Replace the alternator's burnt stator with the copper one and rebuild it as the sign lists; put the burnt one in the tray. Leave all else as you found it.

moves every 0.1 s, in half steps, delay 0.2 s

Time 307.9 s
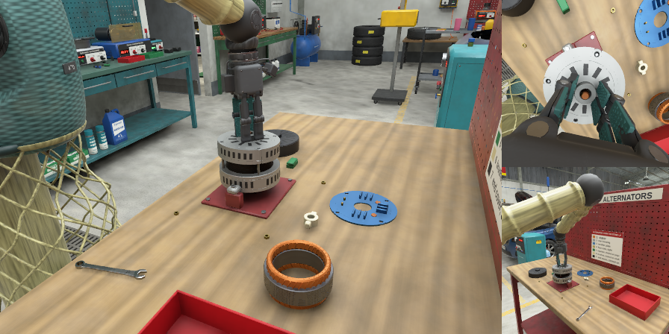C525 R491565438503600498533497405034e413455362

hold
hold
hold
R497482500
R497486500500502497500
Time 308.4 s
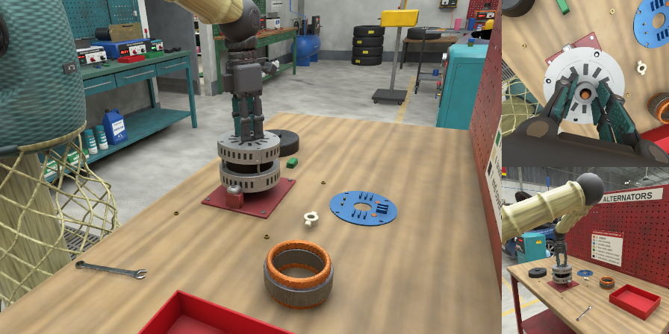C525 R491565438504600498533497406034e413455362

R499490499
R499492499503502497500
R499492499504500499500
hold
hold
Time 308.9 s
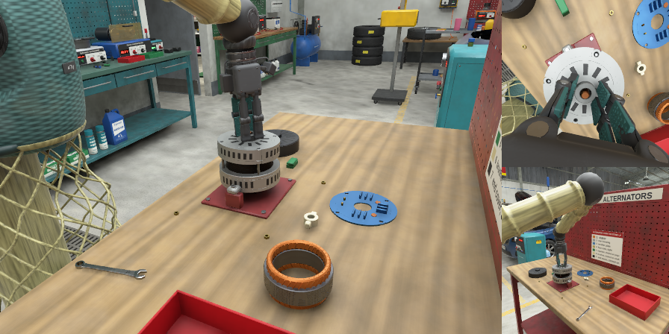C525 R491564438505600500532498405034e412455361

R499496499500500500500
R499498499
R499500499
hold
hold
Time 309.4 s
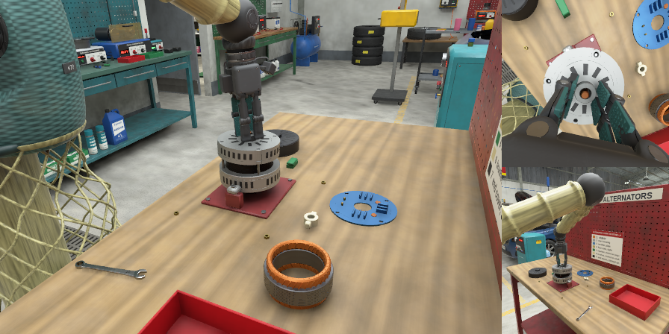C525 R491564438506600501532499405034e411456360

R500500500
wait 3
R500500500500500500514
R497498500
hold
hold
R499498501500500503500
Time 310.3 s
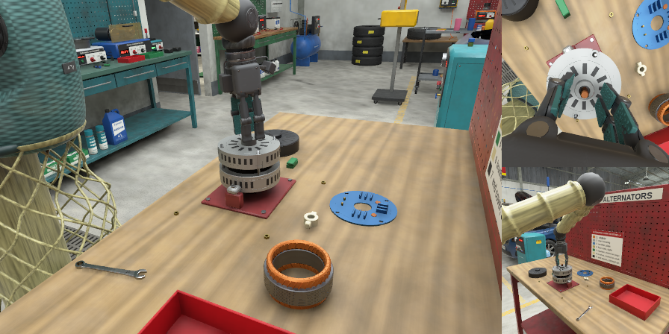C525 R491564438506600501532499405048e411455360

R501490501497500509500
R501486501496500510500
R500490503
R499496501500500503500
hold
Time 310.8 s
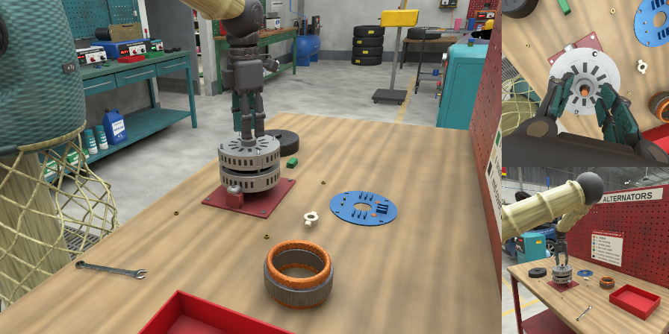C525 R491562438501600499532499405048e413454362

hold
R500500500500472500500
R499500501500442500500e500518489
R499500501500420500500
R500500500500408500500e498526484
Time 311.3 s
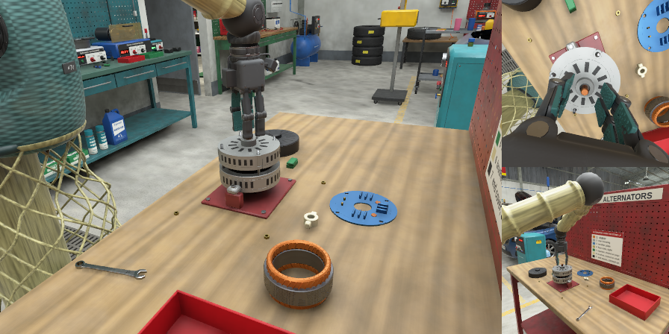C525 R491562438500600500551500414048e412456361

R501498501500404500500
R500498503500404500500e498522487
R499498501500404500500
R499500501500406500500e500522489
R500500500500418500500
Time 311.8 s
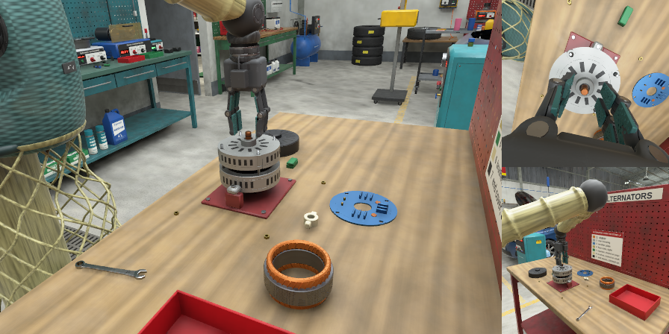C525 R491562438500600500599500485048e412462358

R500500500500436500500
R499500501500464500500
hold
hold
hold
